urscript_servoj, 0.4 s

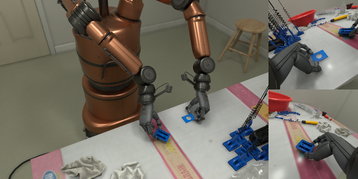R joints 4 80 20 67 57 -47 -22, 701 -62 22, 45 32 -83, 58 -82 0, 21, tips 13 15 104, 12 60 105, 5 37 57, -8 34 51. L joints 13 76 4 60 57 16 -61, 680 112 2, 0 -53 -85, -100 0 0, 17, tips 14 -19 90, 14 -61 91, 5 -37 56, -8 -35 50. Torso joints 71. Camera 1110 -352 678, -67 32 -67, 43 90 0
servoj([0.0630, 1.3985, 0.3535, 1.1774, 0.9873, -0.8188, -0.3857]) # right
rq_move(188) # right
set_thumb([0.013, 0.015, 0.104]) # right
set_index([0.012, 0.060, 0.105]) # right
set_middle([0.005, 0.037, 0.057]) # right
set_ring([-0.008, 0.034, 0.051]) # right
servoj([0.2289, 1.3294, 0.0766, 1.0498, 0.9891, 0.2727, -1.0629]) # left
rq_move(200) # left
set_thumb([0.014, -0.019, 0.090]) # left
set_index([0.014, -0.061, 0.091]) # left
set_middle([0.005, -0.037, 0.056]) # left
set_ring([-0.008, -0.035, 0.050]) # left
set_torso([0.071])

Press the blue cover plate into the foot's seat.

servoj([0.0946, 1.2890, 0.3610, 1.3111, 0.9230, -0.7285, -0.3962]) # right
rq_move(234) # right
set_thumb([0.013, 0.025, 0.103]) # right
set_index([0.013, 0.051, 0.103]) # right
set_middle([0.005, 0.037, 0.054]) # right
set_ring([-0.008, 0.034, 0.049]) # right
servoj([0.1451, 1.1715, 0.0110, 1.2104, 0.9713, 0.2310, -0.9855]) # left
rq_move(208) # left
set_thumb([0.014, -0.020, 0.090]) # left
set_index([0.014, -0.059, 0.090]) # left
